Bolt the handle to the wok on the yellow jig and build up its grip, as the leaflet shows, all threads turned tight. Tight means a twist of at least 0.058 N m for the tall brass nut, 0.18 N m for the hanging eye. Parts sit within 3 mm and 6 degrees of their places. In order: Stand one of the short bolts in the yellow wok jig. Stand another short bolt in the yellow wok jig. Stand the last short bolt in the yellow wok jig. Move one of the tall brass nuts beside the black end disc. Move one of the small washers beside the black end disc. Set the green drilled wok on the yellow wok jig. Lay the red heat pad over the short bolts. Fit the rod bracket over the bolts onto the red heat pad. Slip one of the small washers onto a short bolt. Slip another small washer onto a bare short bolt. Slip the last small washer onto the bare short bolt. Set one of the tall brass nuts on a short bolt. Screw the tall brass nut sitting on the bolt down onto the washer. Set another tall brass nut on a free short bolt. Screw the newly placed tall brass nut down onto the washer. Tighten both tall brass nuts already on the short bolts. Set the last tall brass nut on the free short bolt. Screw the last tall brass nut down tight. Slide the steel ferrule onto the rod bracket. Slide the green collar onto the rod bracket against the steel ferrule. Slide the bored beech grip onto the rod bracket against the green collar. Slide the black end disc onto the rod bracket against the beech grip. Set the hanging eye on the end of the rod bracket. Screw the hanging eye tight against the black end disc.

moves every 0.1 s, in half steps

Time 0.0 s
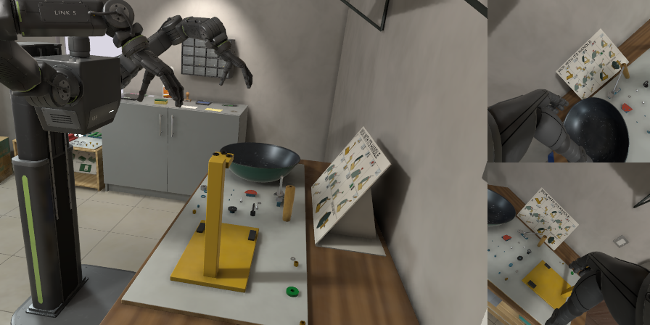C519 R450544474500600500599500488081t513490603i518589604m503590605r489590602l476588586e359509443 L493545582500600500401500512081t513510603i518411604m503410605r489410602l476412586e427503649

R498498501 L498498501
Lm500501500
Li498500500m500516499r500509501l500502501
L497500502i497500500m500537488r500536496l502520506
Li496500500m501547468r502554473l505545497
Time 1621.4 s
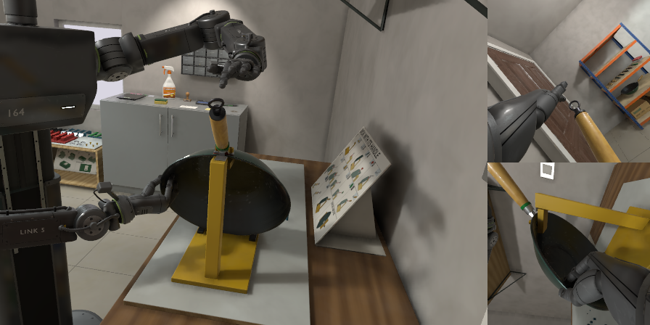C519 R460587456527455585594530486000t513532604i518544606m504544605r490544602l477543592e361588388 L493533420490579440506561579014t546413563i519400599m503371586r485380583l467398573e477501533

L474502498495472532500i499503502
L474502498496472534500
L474502498496470534500
L474504498495470532500i500504502
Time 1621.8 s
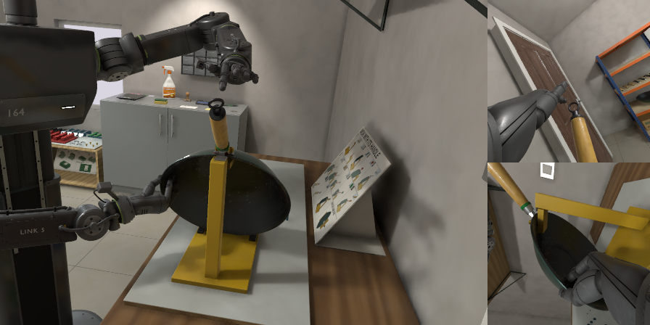C519 R460587456527455585594530486000t513532604i518544606m504544605r490544602l477543592e361588388 L489533419486575436480562576013t547413563i518404601m503371586r485379583l467398573e476502536

L474504498495470532500i500504502
L474504498493470533500i500504502
L474502498495472532500i500504502
L477502498496478527500i500504501
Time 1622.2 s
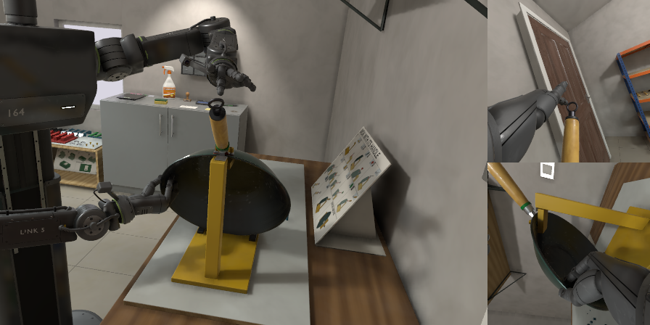C519 R460587456527455585594530486000t513532604i518544606m504544605r490544602l477543592e361588388 L486534419483571431459558570010t547413563i518408603m503371586r485379583l467398573e476505538

L483500499498484518500i500503501
L490500499i500502501
Li500502501
hold
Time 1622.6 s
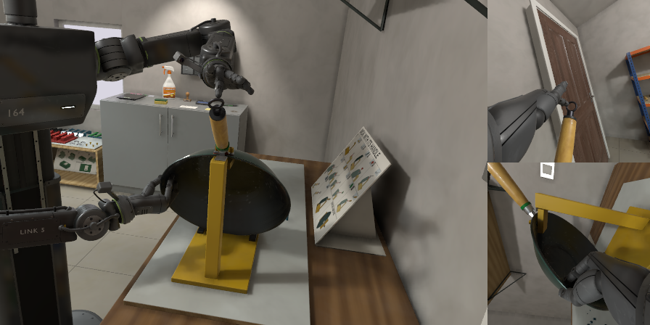C519 R460587456527455585594530486000t513532604i518544606m504544605r490544602l477543592e361588388 L484534418483568429449555566009t547413563i518411604m503371586r485379583l467398573e477506539

Li500499500
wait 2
L494500492502500503500
L494504484505502504500
Rt502513495m500498498r499500500l500498499 L497506481
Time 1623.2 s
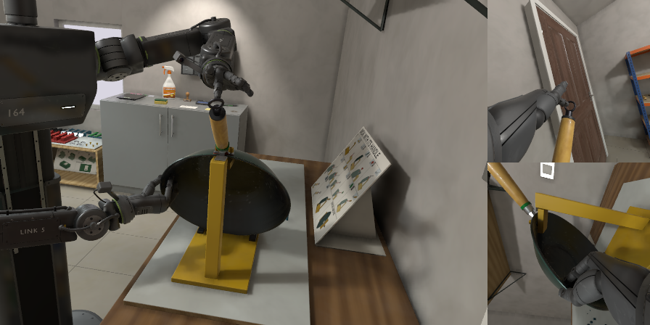C519 R460587456527455585594530486000t513532604i518544606m504544605r490544602l477543592e361588388 L484535417481569430449553567009t547413563i518412605m503371586r485379583l467398573e477505537

L497508481
L494508484
L493508486
L494510487
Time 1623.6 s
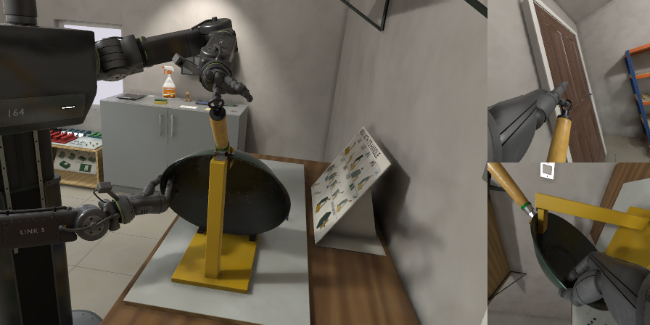C519 R460587456527455585594530486000t514532604i518544606m504544604r489545602l477543591e361588388 L484536414481570431449553568009t547413563i518412605m503371586r485379583l467398573e478505534

L494510484
L496510486
Rt501513495m500499500r501498499l500499500 L496508486
L496506491
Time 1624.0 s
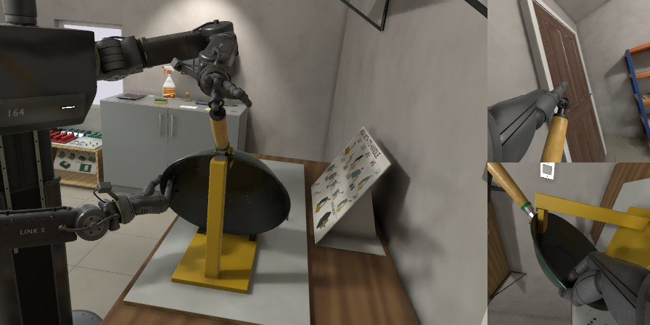C519 R460587456527455585594530486000t514532604i518544606m504544604r489545602l477543592e361588388 L483538412481570431449553568009t547413563i518412605m503371586r485379583l467398573e479507531

hold
Rr500499500
hold
hold
L497496502501508509500
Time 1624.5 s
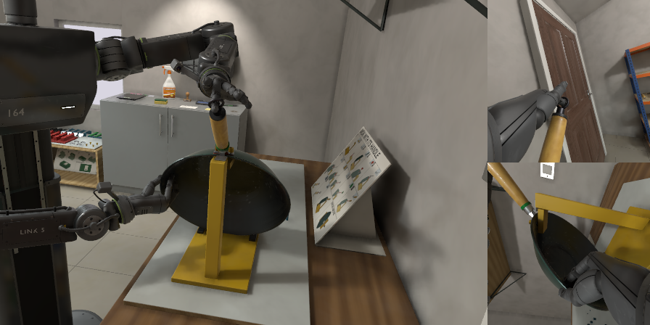C519 R460587456527455585594530486000t514532604i518544606m504544605r489544602l477543592e361588388 L483539411481570431449553568009t547413563i518412605m503371586r485379583l467398573e479508531

L498496504502516518500
L501494504504524524500
L501492504503526527500
L501492504503526527500
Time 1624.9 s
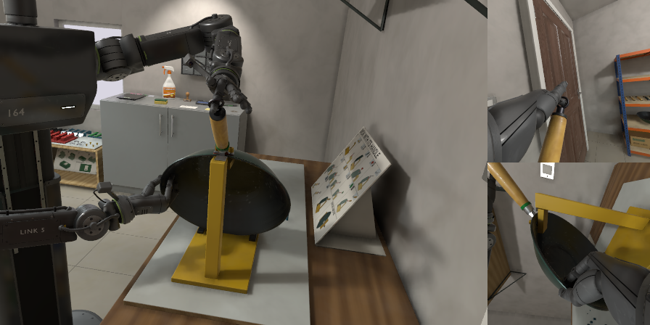C519 R460587456527455585594530486000t514532604i518544606m504544605r489544602l477543592e361588388 L483538412462567436452545575009t547413563i518412605m503371586r485379583l467398573e478503529

L501492504502526528500
L502492506503526527500
L502492506503526527500
L502492506503526527500e506504469
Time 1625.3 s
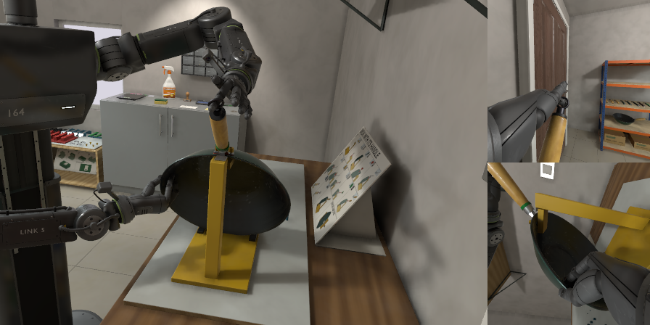C519 R460587456527455585594530486000t514532604i518544606m504544605r489544602l477543592e361588388 L483537413443560445457536583009t547413563i517412604m503371586r485379583l467398573e478499525

L503494505501526526500e512522471
L502496503502528528500i501498499e513530470
L502496503503528527500
L502496503503526527500
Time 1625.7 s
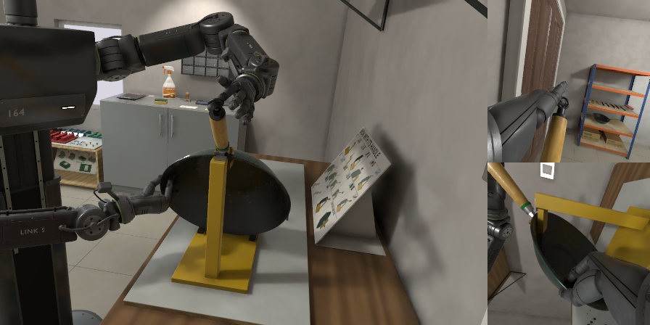C519 R460587456527455585594530486000t514532604i518544606m504544605r489544602l477543592e361588388 L484536414426550456466528590009t547413563i518412604m503371586r485379583l467398573e480503520

L502496503502524525500i502498499
L499496503502518518500
Li501499500
hold
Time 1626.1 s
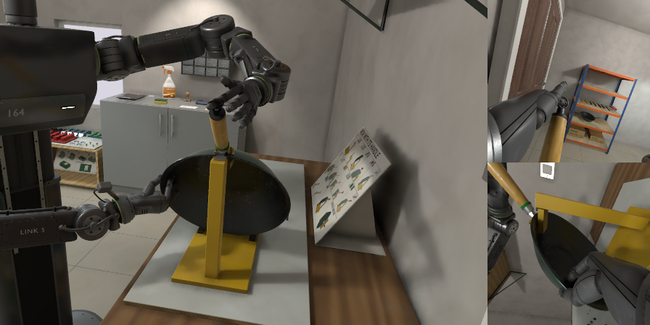C519 R460587456527455585594530486000t514532604i518544606m504544605r489544602l477543592e361588389 L484535414418544464472524593009t547413563i517411604m503371586r485379583l467398573e481505515

hold
Li502500500
hold
Rt500513495m500499500r501498499
Li501500500
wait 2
L498498501498508508500
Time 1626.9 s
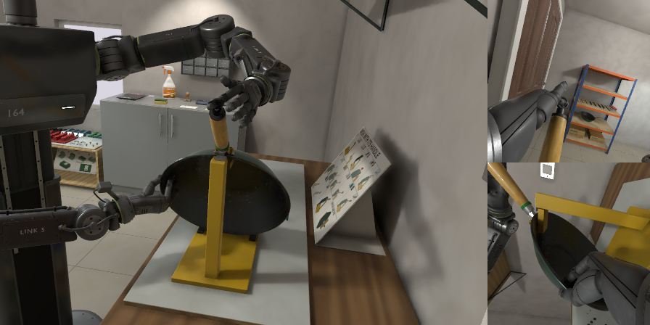C519 R460587456527455585594530486000t514532604i518544606m504544605r490544602l477543592e361588388 L484535414418544464472524593009t547413563i516411604m503371586r485379583l467398573e481505515

L500498500501516516500
L503498501501522523500
L503498501501524523500e507536452
L503498501501524523500
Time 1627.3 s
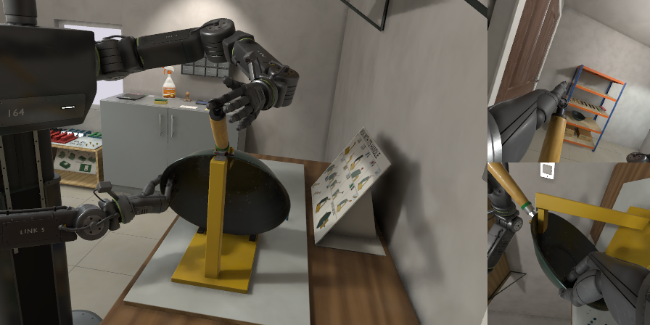C519 R460587456527455585594530486000t514532604i518544606m504544605r490544602l477543592e361588388 L485535415410535473479521595009t547413563i516411604m503371586r485379583l467398573e481508509

L503498501502524525500e506548451
L503498501504524524500
L503498501503522522500i501500500e502548448
L500500500502516518500
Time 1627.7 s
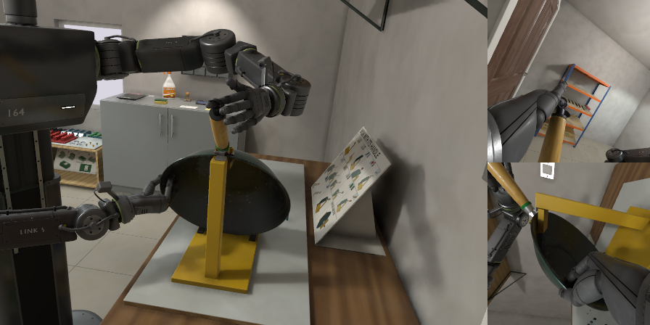C519 R460587456527455585594530486000t514532604i518544606m504544605r490544602l477543592e361588388 L486534415404523485489518598009t547413563i516410604m503371586r485379583l467398573e482515502

hold
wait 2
Li501500500
hold
hold
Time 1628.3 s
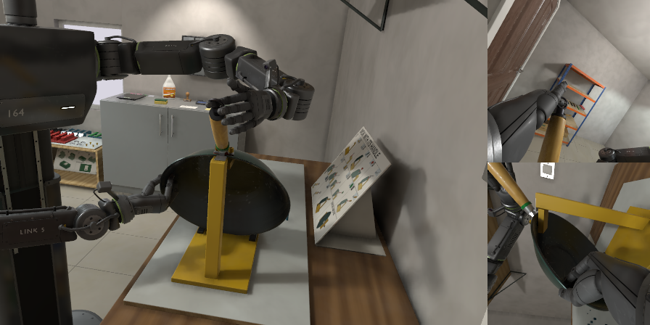C519 R460587456527455585594530486000t514532604i518544606m504544605r490544602l477543592e361588388 L486534416403519489492517598010t546413563i515410603m503371586r485379583l467398573e482517500

L494500499500494493500
L493502500499484484500
L490502499499478477500
L488500501497474473500i500499500
